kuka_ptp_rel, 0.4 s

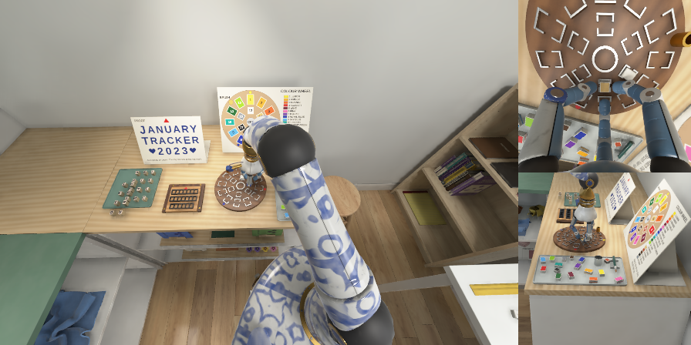R joints -56 47 -15 90 22 46 15, 406 387 41, -6 6 -100, 96 27 -4, 26, tips 0 -22 146, 19 11 146, -17 10 146. Torso joints 532. Base. Camera 6 179 745, 52 22 -82, 39 -92 0

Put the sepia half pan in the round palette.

PTP_REL {A1 0.27, A2 -4.86, A3 -3.87, A4 9.25, A5 1.15, A6 -3.59, A7 6.29}
GRIP(29.0)
